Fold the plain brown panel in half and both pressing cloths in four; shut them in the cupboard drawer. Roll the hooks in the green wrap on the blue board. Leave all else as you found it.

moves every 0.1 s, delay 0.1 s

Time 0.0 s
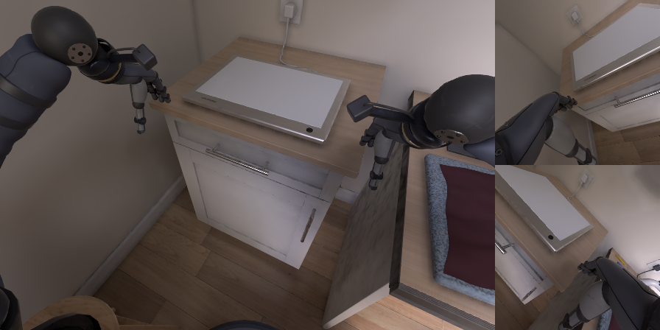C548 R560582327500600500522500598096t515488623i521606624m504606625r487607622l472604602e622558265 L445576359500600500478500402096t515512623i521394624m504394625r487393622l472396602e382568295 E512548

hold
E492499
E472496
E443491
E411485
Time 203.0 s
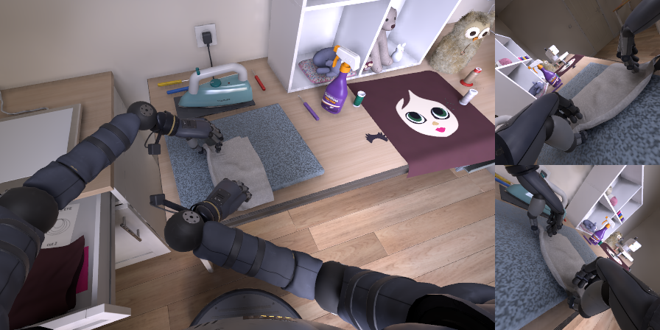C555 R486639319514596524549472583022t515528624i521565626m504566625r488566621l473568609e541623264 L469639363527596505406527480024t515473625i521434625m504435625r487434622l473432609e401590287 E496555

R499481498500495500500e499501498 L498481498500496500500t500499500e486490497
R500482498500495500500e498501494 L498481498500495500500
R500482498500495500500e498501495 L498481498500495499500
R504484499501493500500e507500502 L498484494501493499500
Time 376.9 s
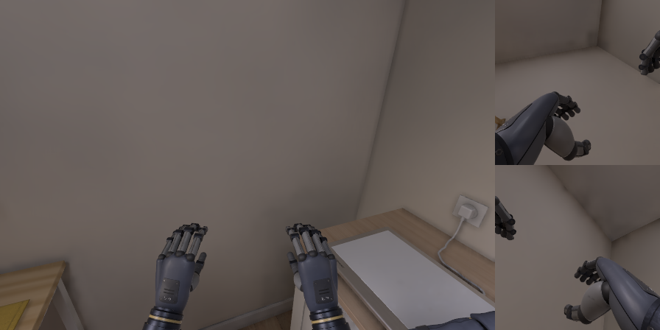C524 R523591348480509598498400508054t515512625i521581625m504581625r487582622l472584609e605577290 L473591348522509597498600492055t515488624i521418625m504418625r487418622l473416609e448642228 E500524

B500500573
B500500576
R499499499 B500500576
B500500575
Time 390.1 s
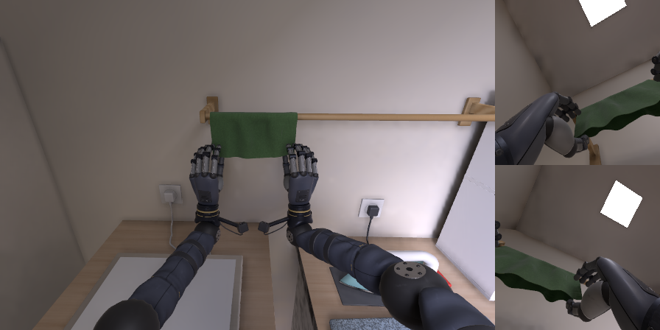C524 R527556395485439578511421440036t516524624i521574625m504576625r487577622l472579609e562579306 L479557397518438577514579560038t516477623i521425625m504423625r487423622l472422609e452594302 E500524

R500490500t499494501i500502501m500499501 L500491500t499505501i500499500m500501500e495502500
R500491501 L500491501m500501500e495500500
R500492501 L500491501i500498500e496499501
R500492501i500501500 L500491501e497497501
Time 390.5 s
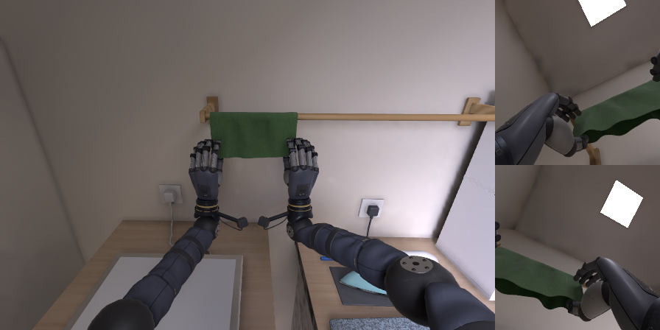C524 R527552396485439578512421440039t515520624i521575626m504575625r487576622l472578609e564576307 L479553397518438576514579560040t515480624i521425625m504425625r487424622l472422609e450594302 E500524

R500492501 L500492500e496497501
R500495501 L500495500e497499501
hold
R500500500
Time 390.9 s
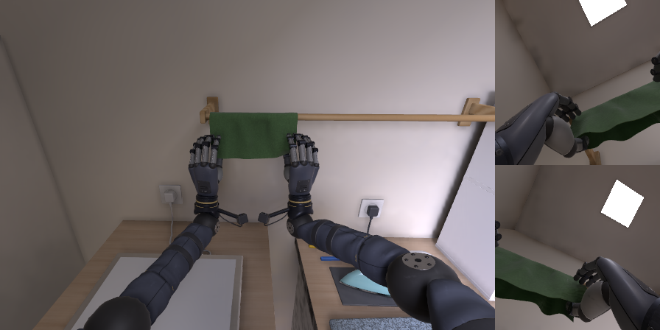C524 R527549396485439578511421440041t515519624i521575626m504575625r487576622l472578609e564575307 L479550397518438576514578560041t515481624i521425625m504424625r487424622l472422609e448593303 E500524

hold
hold
hold
R500500499
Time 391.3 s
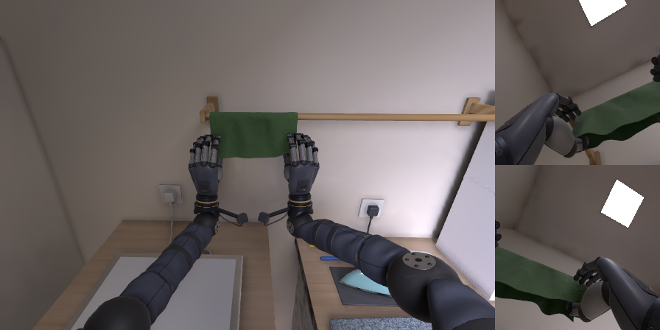C524 R527549396485439578511421440041t515519624i521575626m504575625r487576622l472578609e564575307 L479550397518438576514578560041t515481624i521425625m504424625r487424622l472422609e448593303 E500524

hold
L500500500
hold
hold
Rt500503500i500496500m500496500r500496500l500495500 L500501500499500500500t500497500i500503500m500504500r500505500l500503500
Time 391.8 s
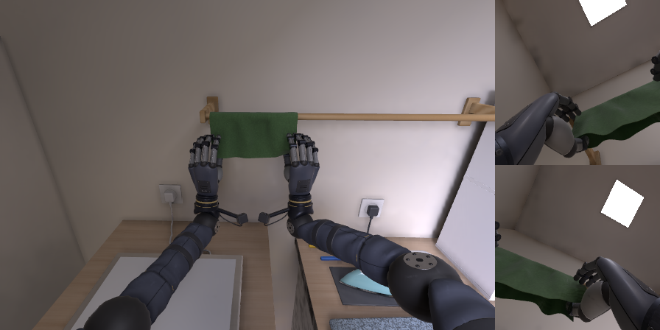C524 R527549396485439578511421440041t515519624i521575626m504575625r487576622l472578609e565575307 L479550397518438576514578560041t515481624i521425625m504424625r487424622l472422609e448593303 E500524

R499501500t501511498i500493499m500497499r500493500l500493500 Lt501496500i500501500m500501500r500506500l500505500
R499502501499500500500t502522495i500488497m500494498r500493500l500493500 L500502500499500500500t501487498i500506499m500503499l500505500
R499502501498500500500t503528491i500485496m500492498r500494500l500495500 L501502500499500500500t500494500i500506500m500506500r500506500l500505500
R500501500498500499500t502521493i500488497m500492499r500496500l500496500 L501502500498500501500t500498501i500509501m500510501r500506500l500505500
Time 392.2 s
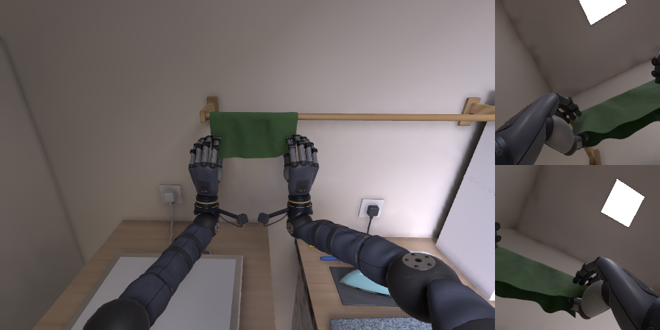C524 R527550396485439578511420441017t516535621i521565624m504570624r487569622l472571609e564575307 L479551397518439577514579559030t515473623i521429625m504427624r487429622l472427609e448594302 E500524

R500501499497500499500t501512496i500492498m500494499r500495500l500495500 L501502500497500501500t500497501i500509501m500511501r500506500l500508500
R499501499496500499500t500506498i500493499m500495499r500495500l500495500 L501502499497500501500t500498500i500501500m501500500l500505500
R499500499497500500500t500507498i499492498m500495499r500495500l500495500 L500501498497500501500t501485496i500506498m500502498r500505500l500506500
R500500499498500500500t501508498i499491498r500496500l500496500 L500501499497500500500t502475492i499511496m500505498r500505500l500505500
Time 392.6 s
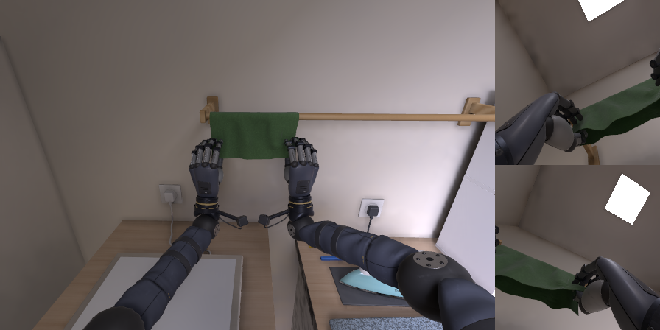C524 R527550396485443581511418444000t517547618i521559623m504562623r487563622l472565609e568574307 L480552398519443580513582556019t515470624i521436625m504436625r487436622l472434610e446597301 E500524

R500501499498500499500t501509497i499490497m500496500r500496500l500496500 L500501499498500500500t503474490i499514496m500508498
R500501499498500499500t501510496i500489497m500496500r500497500l500497500 Lt502484493
Rt501511495i500487496m500495499r500497500l500497500 L501501499498500501500t502487494i500510496m500504498r500503500l500503500
R499500499499500500500m500495499r500497500l500497500 Li500511496m500503499
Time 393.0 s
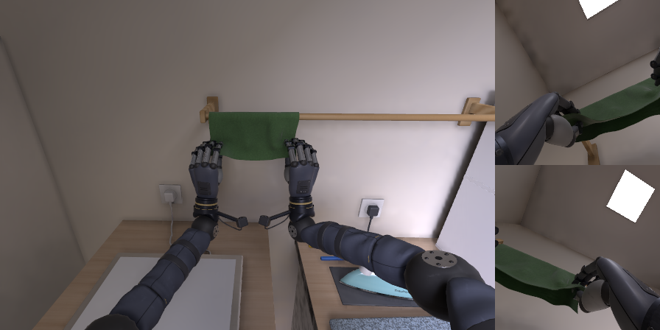C524 R526551396484446583510416447000t517547619i521559625m504559624r487558622l472560609e571573307 L480552397519445582512584553000t516452619i521442624m504443623r487441622l473439610e444600299 E500524

R499500500498500500500t501512495 L499501499499500500500r500503500
Rt501513494i499486495m500495498r500498500l500498500 L499500499499500500500t502488495i499512496m500503500l500502500
Rr500498500 Lm500503499r500502500
Rt501513494i499485495m501495498l500498500 Lt501487494i499513495m500504499l500502500
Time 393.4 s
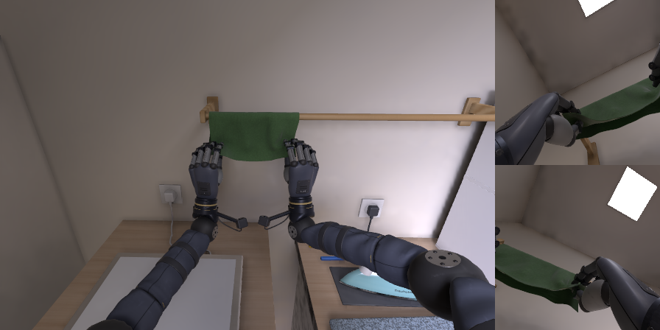C524 R526551396484447583510415448000t517547619i521559625m504558624r487556622l472558609e572573306 L480553397519447583512585552000t516452619i521442625m504444623r487444622l473442610e443601299 E500524

Lt502486494i499514495r500502500l500502500
Rt501514494r500499500
R500500499i499485494m500495498l500499500 Lt502486493i499515495m501504499
Lr500501500l500501500
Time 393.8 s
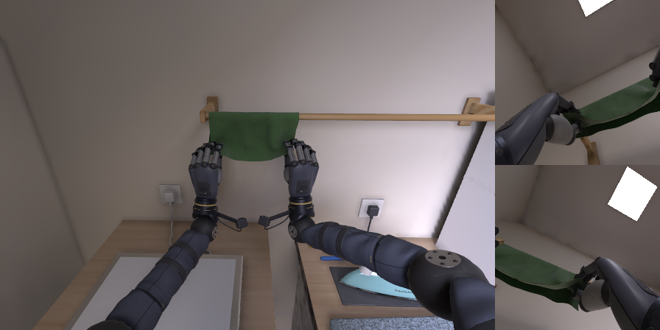C524 R526551396484447583510415448000t517547620i522559625m504557624r487554622l473556609e572573306 L480553397519447583512585552000t516451620i521441625m504445623r487446622l473444610e443602298 E500524

Rt501515493i498484494r500499500 Lm501505498r500501500
Rl500499500 Lt502485492i499515494r500502500l500501500
Ll500501500
Ri499483494m500495499r500499500
hold
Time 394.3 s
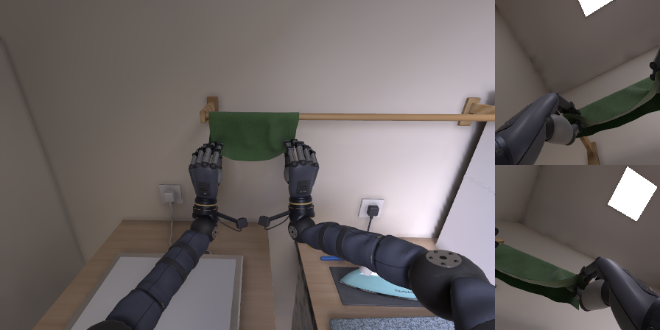C524 R526551396484447583510415448000t516548620i520559626m504556624r487553622l473555609e572573306 L480553397519447583512585552000t516452620i521442625m505445624r487448622l473446610e443602298 E500524

E500511
Rt502516492i500482493m501495498r500499500l500499500 E500536
E500567
E500588
Rt502517492 E500589
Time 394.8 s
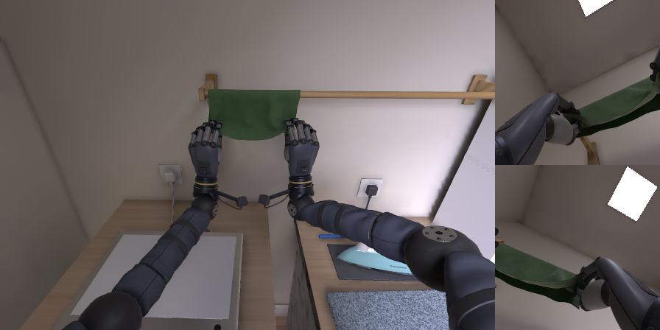C531 R526548397484447583510415448000t516547620i521559626m504555624r487552622l473554609e572570307 L480549398519447583512585552000t516452620i521442625m505445624r487448622l473446610e443598299 E500531

E500568
Rm500495498
hold
hold
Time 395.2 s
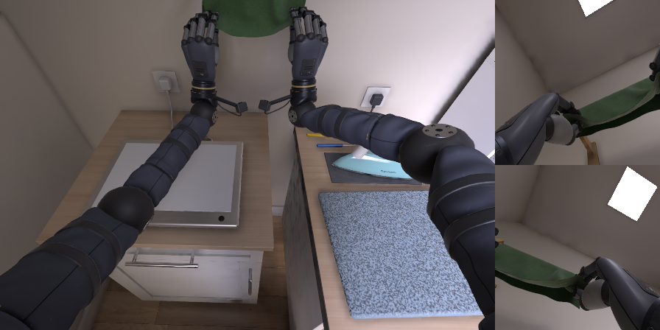C549 R526539401484447583510415448000t517548621i522559626m504554624r487552622l473554609e572561312 L479541402519447583512585552000t516452620i521442625m505445624r487448622l473446610e443590303 E500549

Rm501495498r500499500l500499500
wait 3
L500499500
Le506501499
Le512504497
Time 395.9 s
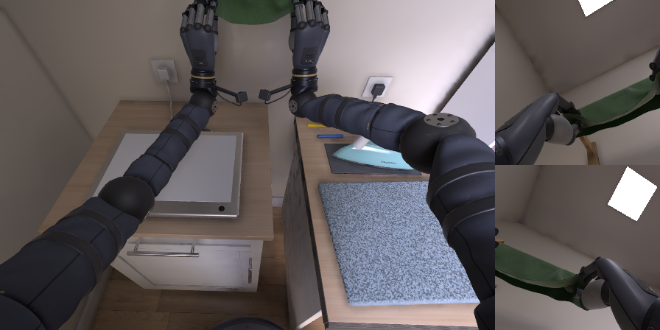C550 R526539401484447583510415448000t517548621i522559626m504554624r487551622l473553609e572561312 L479541402519447583512585552000t516452620i521442625m505445624r487448622l473446610e443590304 E500550

Le515506496
Le515506496
Le514504497
Le514503497
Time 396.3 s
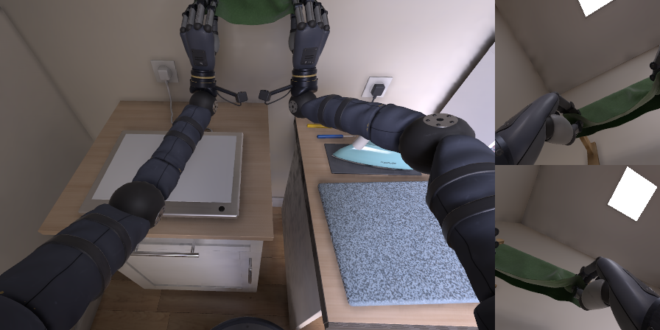C550 R526539401484447583510415448000t517548621i522559626m504554624r487551622l473553609e572561312 L479541402519447583512585552000t516452620i521442625m505445624r487448622l473446610e448592302 E500550

R500498496499500499500 L500498496499500500500e512509492
R501496489496500499500 L500496489496500501500e506522484
R501495484493500499500 L499495483493500502500e499529478
R500493481492500499500 L499493481492500502500
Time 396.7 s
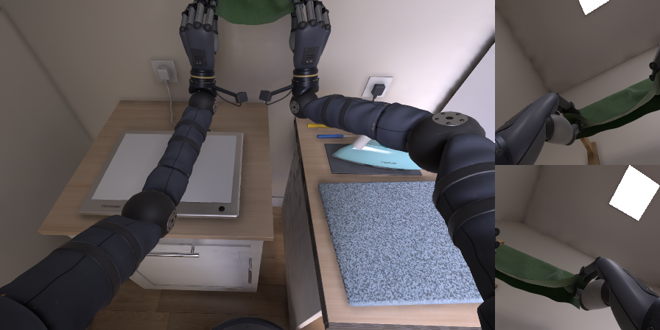C550 R526539399484450585509414451000t517548621i522559626m504554624r487551622l473553609e576560311 L479540401519449584511586549000t516452620i521442625m505445624r487448622l473446610e453597298 E500550

R499494481492500498500 L498493481493500501500i499516494
R500495483493500498500 L498494482493500501500
R501496483492500498500e524487490 L499496482491500502500
R501498481489500498500e526486488 L500497480489500503500t502484492
